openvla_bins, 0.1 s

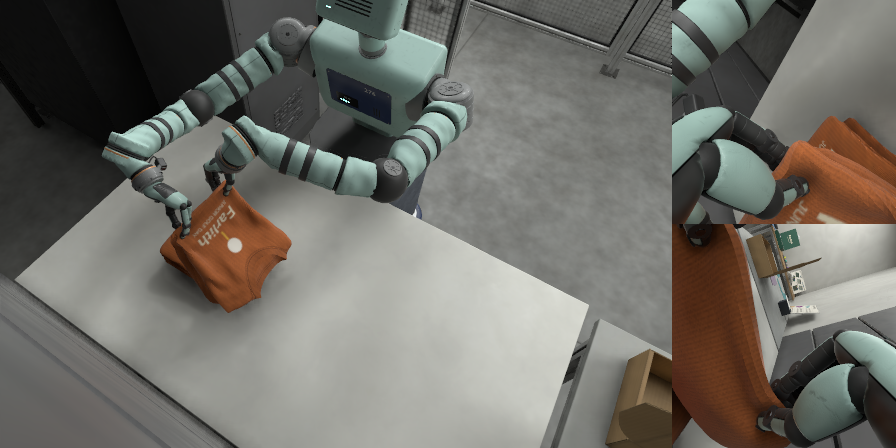R -328 16 981, 9 90 43, 88 14 -46, 2, tips 12 26 105, 18 40 105, 4 40 107. L -260 -74 1040, -4 74 67, 86 36 -35, 2, tips 15 -33 103, 19 -48 106, 8 -47 105. Base. Camera 1028, 2 -53 -85

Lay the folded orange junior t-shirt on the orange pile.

125 128 131 128 127 127 0 128 128 128 128 128 128 128 128 128 126 128 131 126 128 127 0 128 128 128 128 128 128 128 128 128 128 128 128
